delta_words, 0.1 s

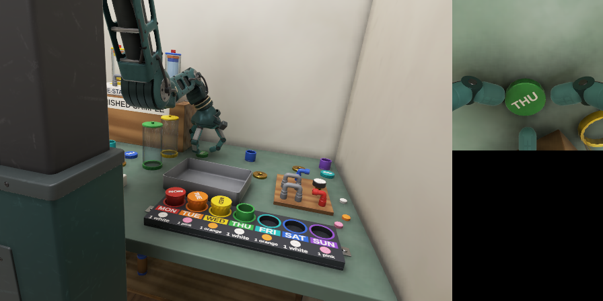R -58 299 876, -6 100 3, -98 -6 -18, 50, tips 0 -33 138, 29 17 138, -29 17 138. Base. Camera 317, 3 31 95, 100 -9 0

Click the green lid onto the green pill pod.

R down 2 close 1t500500500i499500501m500500501 B500500500
